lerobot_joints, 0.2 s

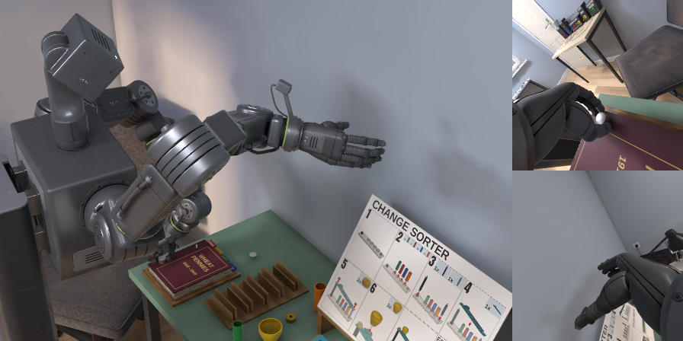R joints -6 142 24 134 -127 76 12, 508 -284 1395, 96 9 -27, 11 -99 5, 81, tips 13 -10 103, 18 89 104, 3 90 105, -11 90 102, -24 88 86. L joints 70 39 -130 97 -95 73 31, 294 271 788, 0 0 -100, 85 -53 0, 21, tips 15 -21 104, 20 -54 105, 5 -55 105, -9 -33 50, -18 -33 45. Torso joints 829. Base. Camera -261 -1368 2208, 38 74 -56, 89 -46 -2
{"right_j1.pos": -6.5, "right_j2.pos": 141.8, "right_j3.pos": 24.4, "right_j4.pos": 133.7, "right_j5.pos": -126.7, "right_j6.pos": 76.1, "right_j7.pos": 12.0, "right_grip.pos": 100, "right_thumb_x.pos": 12.5, "right_thumb_y.pos": -10.4, "right_thumb_z.pos": 103.3, "right_index_x.pos": 17.8, "right_index_y.pos": 89.0, "right_index_z.pos": 104.3, "right_middle_x.pos": 3.3, "right_middle_y.pos": 89.6, "right_middle_z.pos": 105.3, "right_ring_x.pos": -10.6, "right_ring_y.pos": 89.9, "right_ring_z.pos": 102.2, "right_little_x.pos": -23.6, "right_little_y.pos": 87.8, "right_little_z.pos": 85.8, "left_j1.pos": 70.2, "left_j2.pos": 39.3, "left_j3.pos": -129.6, "left_j4.pos": 96.9, "left_j5.pos": -94.7, "left_j6.pos": 73.2, "left_j7.pos": 30.7, "left_grip.pos": 26, "left_thumb_x.pos": 15.3, "left_thumb_y.pos": -21.3, "left_thumb_z.pos": 103.7, "left_index_x.pos": 20.0, "left_index_y.pos": -54.2, "left_index_z.pos": 104.7, "left_middle_x.pos": 5.4, "left_middle_y.pos": -55.2, "left_middle_z.pos": 104.6, "left_ring_x.pos": -8.5, "left_ring_y.pos": -33.4, "left_ring_z.pos": 50.5, "left_little_x.pos": -18.2, "left_little_y.pos": -32.6, "left_little_z.pos": 45.1, "t1.pos": 829.5, "forward.pos": 0.0, "left.pos": 0.0, "turn_left.pos": 0.0}

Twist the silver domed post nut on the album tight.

{"right_j1.pos": -6.5, "right_j2.pos": 141.8, "right_j3.pos": 24.4, "right_j4.pos": 133.7, "right_j5.pos": -126.7, "right_j6.pos": 76.1, "right_j7.pos": 12.0, "right_grip.pos": 100, "right_thumb_x.pos": 12.5, "right_thumb_y.pos": -10.3, "right_thumb_z.pos": 103.3, "right_index_x.pos": 17.8, "right_index_y.pos": 89.0, "right_index_z.pos": 104.3, "right_middle_x.pos": 3.3, "right_middle_y.pos": 89.6, "right_middle_z.pos": 105.3, "right_ring_x.pos": -10.6, "right_ring_y.pos": 89.9, "right_ring_z.pos": 102.2, "right_little_x.pos": -23.6, "right_little_y.pos": 87.8, "right_little_z.pos": 85.8, "left_j1.pos": 69.2, "left_j2.pos": 40.7, "left_j3.pos": -127.6, "left_j4.pos": 94.8, "left_j5.pos": -91.1, "left_j6.pos": 72.0, "left_j7.pos": 33.0, "left_grip.pos": 28, "left_thumb_x.pos": 13.8, "left_thumb_y.pos": -21.3, "left_thumb_z.pos": 103.7, "left_index_x.pos": 20.0, "left_index_y.pos": -55.6, "left_index_z.pos": 104.7, "left_middle_x.pos": 5.4, "left_middle_y.pos": -56.7, "left_middle_z.pos": 104.6, "left_ring_x.pos": -8.6, "left_ring_y.pos": -33.4, "left_ring_z.pos": 51.9, "left_little_x.pos": -17.2, "left_little_y.pos": -32.6, "left_little_z.pos": 46.1, "t1.pos": 829.5, "forward.pos": -0.1, "left.pos": 0.1, "turn_left.pos": 0.0}
